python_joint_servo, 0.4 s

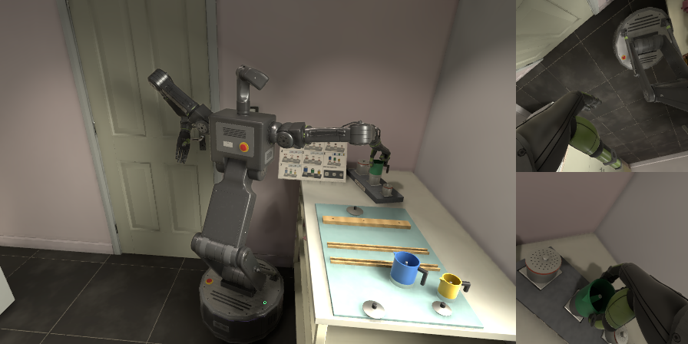R joints 13 100 -27 94 67 -53 60, 415 -619 145, 1 1 -100, 69 -72 0, 59, tips 14 11 124, 24 85 125, 6 84 125, -10 42 57, -22 42 52. L joints 16 133 -61 138 116 -70 31, 24 379 162, -88 -37 -30, -21 -25 94, 96, tips 15 12 123, 21 -106 124, 4 -106 125, -13 -107 122, -28 -104 102. Torso joints 458. Base. Camera -1232 -644 785, 83 37 -42, 42 -91 2
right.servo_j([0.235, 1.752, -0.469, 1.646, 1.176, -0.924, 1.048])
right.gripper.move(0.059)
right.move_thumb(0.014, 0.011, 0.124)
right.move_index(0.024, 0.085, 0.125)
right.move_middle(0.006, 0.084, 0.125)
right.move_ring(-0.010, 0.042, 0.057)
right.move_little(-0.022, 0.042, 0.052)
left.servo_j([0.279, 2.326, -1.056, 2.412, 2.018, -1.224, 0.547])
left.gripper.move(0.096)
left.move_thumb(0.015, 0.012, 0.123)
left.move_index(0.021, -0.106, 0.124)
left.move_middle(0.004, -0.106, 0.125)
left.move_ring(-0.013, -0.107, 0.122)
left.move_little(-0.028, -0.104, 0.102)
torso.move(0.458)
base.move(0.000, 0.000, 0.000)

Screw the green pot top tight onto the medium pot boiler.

right.servo_j([0.220, 1.599, -0.297, 1.653, 0.981, -1.252, 1.282])
right.gripper.move(0.058)
right.move_thumb(0.014, 0.010, 0.124)
right.move_index(0.023, 0.085, 0.125)
left.servo_j([0.278, 2.325, -1.058, 2.412, 2.016, -1.222, 0.547])
